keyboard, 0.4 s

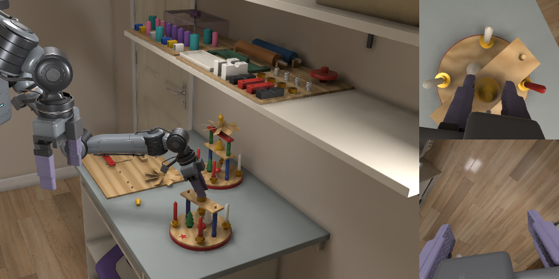R -277 460 853, 0 100 0, -23 0 -97, 94. L 7 864 1487, 43 90 -6, -13 0 -99, 36. Base. Camera 1043, 2 41 91, 100 -4 0

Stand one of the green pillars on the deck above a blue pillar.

L> a7 r39 w17 x3
